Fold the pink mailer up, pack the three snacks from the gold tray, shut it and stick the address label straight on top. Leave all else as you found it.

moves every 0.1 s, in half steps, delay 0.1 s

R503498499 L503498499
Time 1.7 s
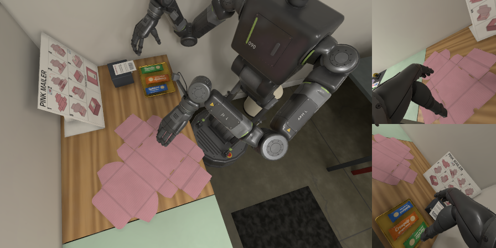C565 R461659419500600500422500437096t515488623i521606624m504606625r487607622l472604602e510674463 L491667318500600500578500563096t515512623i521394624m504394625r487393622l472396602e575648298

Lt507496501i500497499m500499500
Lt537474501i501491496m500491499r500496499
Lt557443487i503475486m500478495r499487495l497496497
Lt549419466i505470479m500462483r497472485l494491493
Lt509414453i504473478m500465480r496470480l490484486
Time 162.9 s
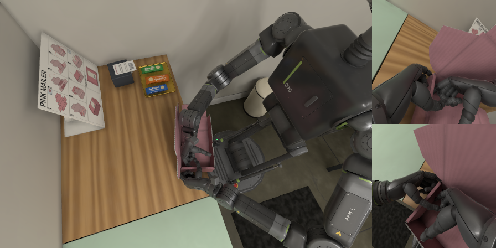C565 R521706297565566464425551459067t515488623i515596626m506543574r490540566l478539559e546676393 L508706293475541588589474537045t515494624i515412625m507456576r490460566l478461560e605656221

hold
Ri509499501 Lm499501506
Ri509501500 Lt481489497
Ri509502500 Lm500501505
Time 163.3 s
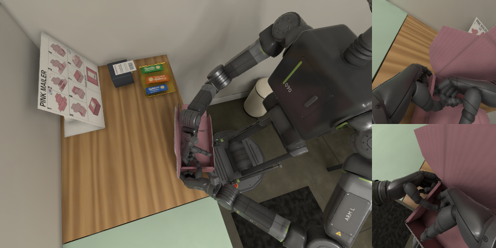C565 R521706297565566464425551459067t515488623i515595626m506543574r490540566l478539559e546676393 L508706293476541588589474537046t515495624i515412625m506457575r490460566l478461560e605656221

Ri509503499 Lm500501505
Ri509502500 Lt482488498
Lm500501504
Ri509501501 Lt483487498
Rm500501501 Lm500502504
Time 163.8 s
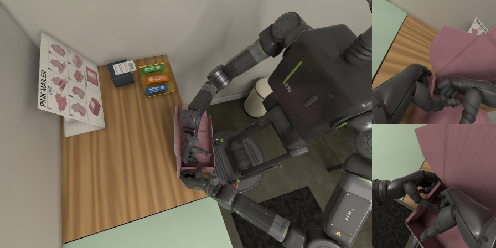C565 R521706297565566464425552459067t515488623i515596626m506543575r490540566l478539559e546676393 L508706293476541588590474536046t515496624i515412625m506456575r490460566l478461560e604655221

Ri509502500
Ri509504499 Lm501502503
Rm500500501 Lt484486498
Ri510506499
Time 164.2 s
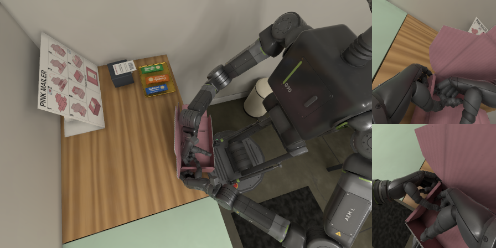C565 R521706297565566464425552459068t515488623i515596626m506544574r490540566l478539559e546676393 L508706293476541588590474536046t515495624i515412625m506457575r490460566l478461560e604655221

Lt484485498m500503503
Ri510505500 Lm500503502
Ri509504500m500499501
Lt485484498m500503502
hold
Lm500503501
Lt485483498
hold
Ri510505499
Lt486482498m500504501
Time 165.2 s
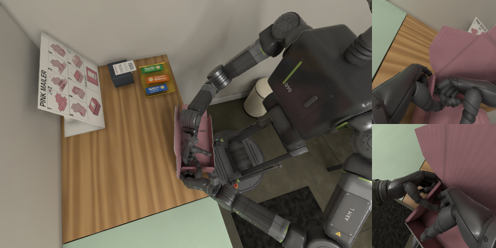C565 R521706297565566464425552459067t515488623i516596626m506543574r490540566l478539559e546676393 L508706293476541588590475536046t516495624i515412625m506457574r490460566l478461560e604655221

hold
Lm500504500
Ri509504500 Lt486481498
hold
Ri509503500
Lt487480498
hold
Lt487479498m500505499
Ri509503500
Ri509502500
Lt487479498
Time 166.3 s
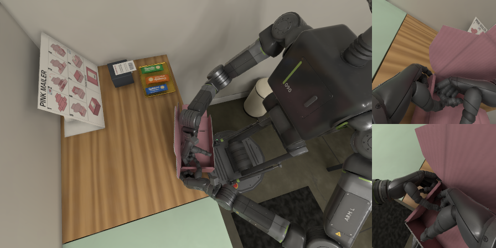C565 R521706297565567464425551459067t515488623i516596626m506543574r490540566l478539559e546676393 L508706293477541588590475535045t516495624i515412625m506458573r490460566l478461560e604654221

Lt487479498
Ri508501501
Lt487479498m501503501
hold
Lm500502502
Lt487479498m500502502
Ri508502500
hold
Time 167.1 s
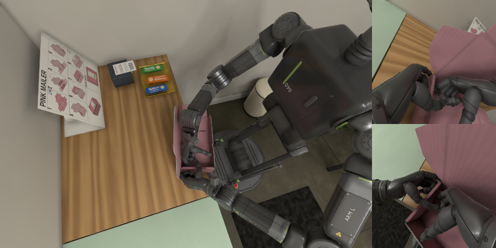C565 R521706297565566464425551459067t515488623i516595626m506543574r490541566l478539559e546676393 L508706293477541588590475535044t516494624i515412625m506458573r490460566l478461560e604654221

Ri508503500r500501500 Lm500502503
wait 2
Ri508504499
Lm500501503
Ri508504499 Lt488480498
Ri508504500 Lt488481498
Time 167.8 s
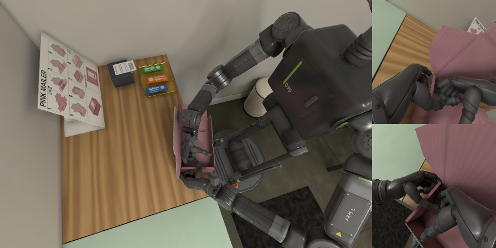C565 R521706297566566464425552459067t515488623i516596626m506543574r490540566l478539559e546676393 L509706293477541588590475535044t516493625i515412626m506457573r490460566l478461560e604654221

Lm500502504
Ri508503500m500499502r500499500 Li500501501
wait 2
Ri508502500 Lt488482498
hold
Rm500499501
Ri508501501 Lt488483498m500501505
Li500501499
Ri507500501
Rr500501500
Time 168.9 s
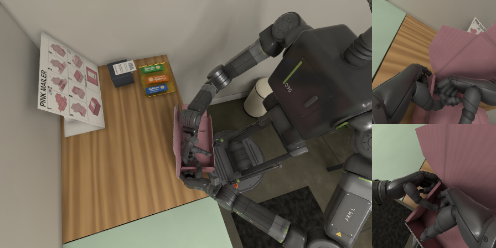C565 R521706297565566464425551459067t515488623i516595626m506543574r490540566l478539559e546676393 L509706293477540588590475535044t516493625i515412625m506457573r490460566l478461560e604654221

Ri508501500
Rm500500501 Li499501500
Ri508502500 Lt487484498
Lt488484498m500501506
Li500501501
hold
Rr500500501 Lt487485498
Li500502500
Ri507501500
Rr500499500
hold
Ri507501501
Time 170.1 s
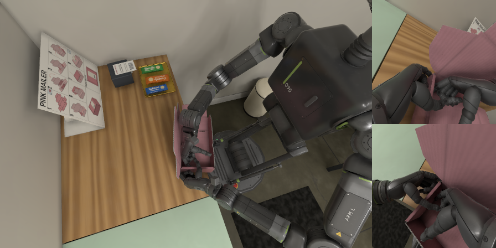C565 R521706297565566464425551459067t515488623i516596626m506543574r490540567l478539559e546676393 L509706293476540588590475536043t516493624i515412625m506457573r490460566l478461560e604655221

Lm500500506
Ri507500501r500500499 Lt488486498
hold
Ri507501500
Ri507502500r500501500 Lm500500507
hold
Li501502500
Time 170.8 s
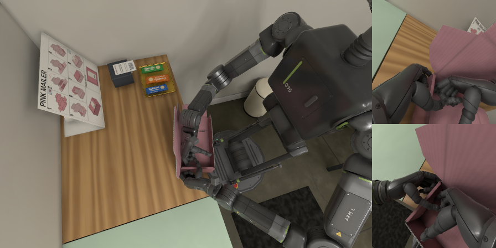C565 R521706297566566464425552458067t515488623i515596626m506543574r490540566l478539559e546676393 L509706293476540588590475536043t516493624i516413625m507457573r490460566l478461560e604655221

Ri507503500
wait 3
Li500501500
Ri508504499 Lm499499507
hold
hold
Li499502500
Ri507503500 Lt488487498m500499508
Ri507502501r500499500
hold
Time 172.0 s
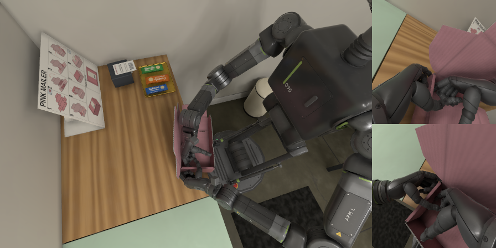C565 R521706297566566464425552458067t515488623i516596625m506543574r490540566l478539559e546676393 L509706293476541588590475535043t516493624i515412625m506457573r490460566l478461560e604655221

Ri507501501 Lt488487499
Lm500499508
Ri508502500
hold
Ri508503500r499501500 Lm500499508
Ri508502500
hold
Ri508503500
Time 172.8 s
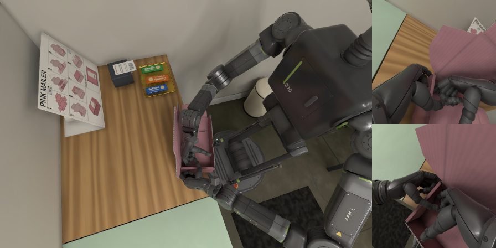C565 R521706297566566464425552458067t515488623i515596626m506543574r489540566l478539559e546676393 L509706293476540588590475536043t516493624i515412625m506457573r490460566l478461560e604655221

hold
Rr501500500
Ri508504499 Lt488488499
Ri508505499 Li500502501
hold
Ri508504500 Lt488488498m500498508
hold
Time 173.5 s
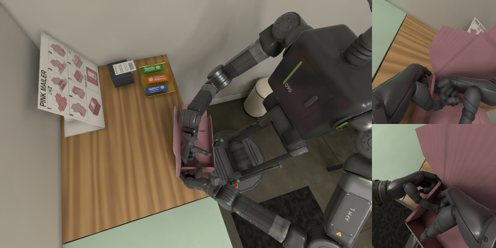C565 R521706297566566464425552458067t515488623i515596626m506543574r490540566l478539559e546676393 L509706293476540588590475536044t516493624i515412626m507457573r490460566l478461560e604655221

hold
Li501502500
hold
Li500502499
Li500502499
Rr499500500
Ri508505499 Lt488489499
Lm499498509
hold
Ri508505500
Ri508504500r501500500
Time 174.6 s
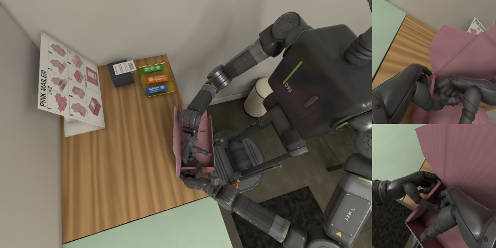C565 R521706297566566464425552458067t515488623i516596626m506543574r489540566l478539559e546676393 L509706293476540588590475536044t516493624i515412625m506457573r490460566l478461560e604655221

Li499502501
hold
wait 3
Ri508505500
hold
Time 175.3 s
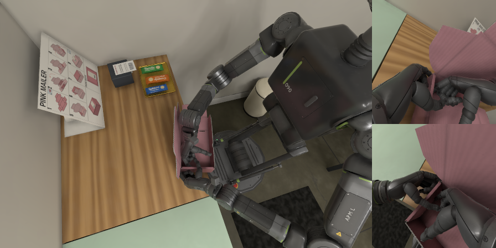C565 R521706297566566464425552458067t515488623i515596626m506543574r490540566l478539559e546676393 L509706293476540588590475536044t516493624i515412626m506457573r490460566l478461560e604655221

Ri508506499 Lt488490499
Ri508509497 Lm500498509
Ri509511497 Li500503499
Ri509513496
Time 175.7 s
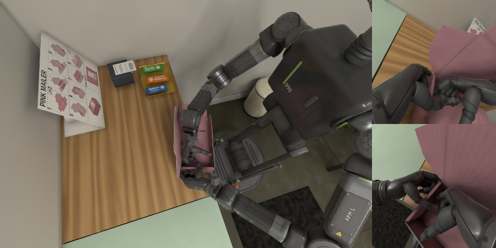C565 R521706297566566464426552458067t515488623i515595627m506543574r490540566l478539559e546676392 L509706293476540588590475536044t516494625i515413625m506457573r490460566l478461560e604655221

Ri509515495
Ri509517494
Ri509518494
Ri509520493
Ri510521492
Ri510523491 Li501502501
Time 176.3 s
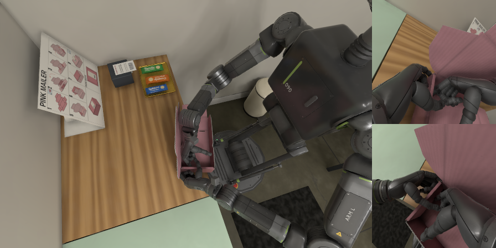C565 R522706297567566464426552458068t515488623i515597626m506544574r490540566l478539559e546676392 L509706293476540588590475535044t516494625i515413625m506457573r490460566l478461560e604655221

Ri510524490 Lt489489498
Ri510525489 Li500502501
Ri510526489
Ri511526488
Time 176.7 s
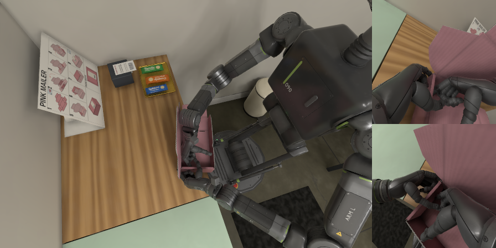C565 R522706297567565465426553458070t515488623i515601625m506543574r490540566l478539559e546676392 L509706293476541588590475536043t516493624i515413626m506457574r490460566l478461560e604655221

Ri511525488
Ri511525488 Lt489491499i500502500
Ri511525487
hold
Ri512524487 Lt489492499m500499509
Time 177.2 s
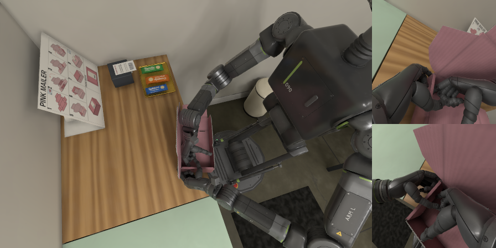C565 R522706297567566465426553458072t515488623i514606624m506543574r490540566l478539559e546676392 L509706293476541588590475536043t516493624i515413626m506457573r490460566l478461560e604655221

R500496488494496504500 L504528512t489494499i500499499
R504494502496494508500i513522488 L504528506
R508490518500490512500 L502526502t488496500i499497500
R513480534504486518500i512512493 L502524498t487497499m499498508
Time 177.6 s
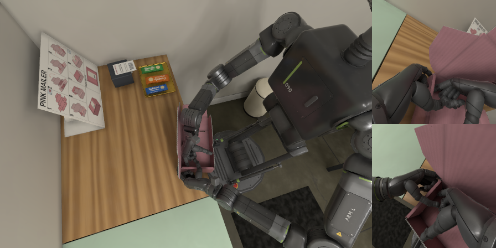C565 R523706299565569467425551458079t515488623i519620617m506543575r490540566l478539559e546676395 L508706293476540588590475535044t518493624i515411625m507458575r490460566l478461560e604655221

R517472546511482524500i509505497 L504520496i500498500
R525478553517480530500i498494503m500501499 Lt486496499i501498500
R533488553519480532500i490486507 L504518500t486497499m500499505
R535500547521478531500i490486506 Lt486498499i500499500
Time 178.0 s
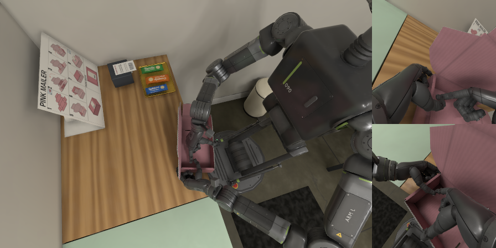C565 R528702310553583483422540453077t515488623i521614621m506544574r490540566l478539559e545674403 L508706292476540588590475536048t518496624i515408625m506457578r490460566l478461560e604654221

R529514539521480531500i494492503 Lm500499504
R515534530519482528500 Lt486498499m500499503
R501542520515486522500 L504518500
R482528510508492512500 Lt486497499m500500502
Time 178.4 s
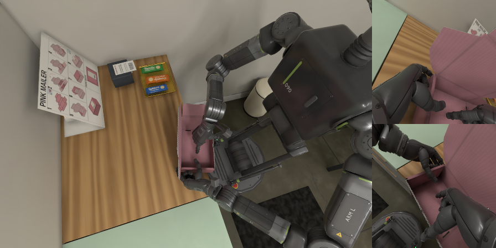C565 R532708317536593500421531447073t515488623i516606624m506544574r490540566l478539559e545674407 L508706292476540588590475536050t517497624i515408625m506457578r490460566l478461560e604654221

R474510505 Lt486499499i500498500m499500501
R472504505 L506516498500500502500t485499499
R474502507t497504501 L508516498t485501499i500497500m499500500
R476502509t496506502 L510514500500500502500t485501499i500497500m500500499
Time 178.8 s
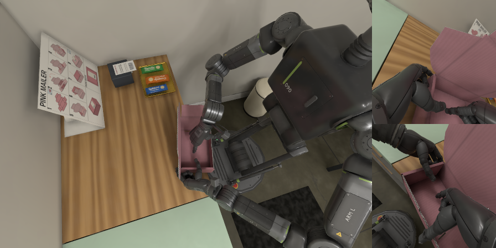C565 R527709319534594502421530447077t519483622i515606624m506544574r490540566l478539559e544673407 L508706291475540588589475537055t517501625i515405625m505456576r490460566l478461560e605656221

R478502511t495507502 L512512500500500502500t485502499i500496500m500500499
R478500511t494508502 L514510502500500500500t485502498i500496500
R478500511t493510503 L514508504500500502500t485502498i500496500m501501500
R478500511t492509502 L514508504500500502500t485502498i500497500m501502500
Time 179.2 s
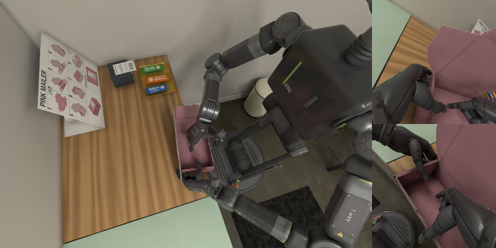C565 R524709320534594503421530447076t518484622i515606624m506544574r490540566l478539559e543672408 L509706290473541587588474540063t516505624i515400625m506455575r490460566l478461560e608657222

R478500511t493510502 L512506506502500502500t485503497i500497499
R476502509t494510503 L512506506500500502500t486503497i500498499m500503500
R476502509t494509502 L510506504500498502500t487503497i500497499
R476502507t495509502 L510504504500498500500t488504497i500494498
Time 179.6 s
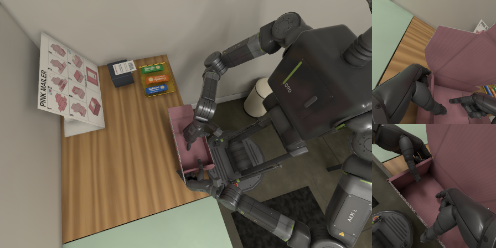C565 R520709321534594503421530447075t514485622i515606624m506544574r490540566l478539559e542671409 L510706290471542586586473543067t514510623i515399625m506456573r490460566l478461560e611660222

R480502507t496511503 L510504506m500502502
R486502504 Lt489501498
Rt498511503 Lt489500498m500502503
R494502502 Lt489499498
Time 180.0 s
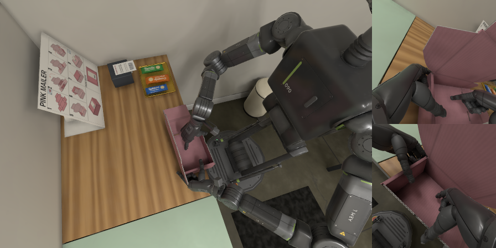C565 R518709322534594503421530447074t513486622i515606624m506544574r490540566l478539559e542670409 L511706290470542586586472543069t513511622i515397625m506457573r490460566l478461560e612660223

Rt498513503 Lt489498498
Rt499513503 Lm500501503
L504504508t492496499
Rt499509502 Lt494495500
Rt499508502 Lt492495500
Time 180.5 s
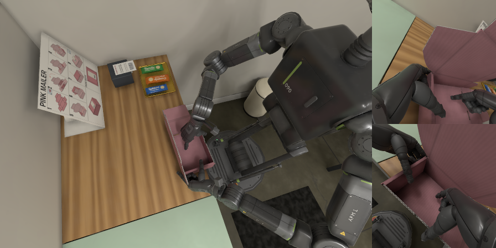C565 R518709322534594503421530447071t514489623i515606624m506544574r490540566l478539559e542670409 L511706290470542586586472543069t511511622i515397624m506457573r490460566l478461560e613660223

Rt499507501 Lt495496500m500501503
Rt499506501 Lt492496500
Rt499505501 Lt497497500
Lt496498500
Rt500504501 Lt500498500
Lt499499500
Lt501500500m500500503
Lt498500500
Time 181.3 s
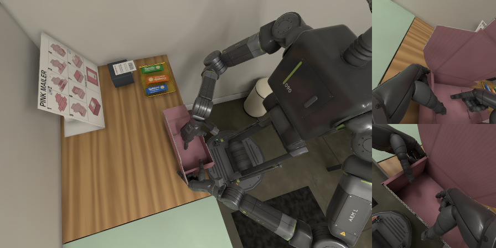C565 R518709322534594503421530447071t514490623i515606624m506544574r490540566l478539559e542670409 L511706290471542586586473543065t516507623i515396624m506458574r490460566l478461560e612660223

Lt500500499
Lt496500499m500499502
Rt501504501 Lt498501500
Lt496500500
Lt497500500m500499502
Rt501503500 Lt498500500
Lt497500500
Lt495500499
Rt501501500 Lt495500499
Lt494501499
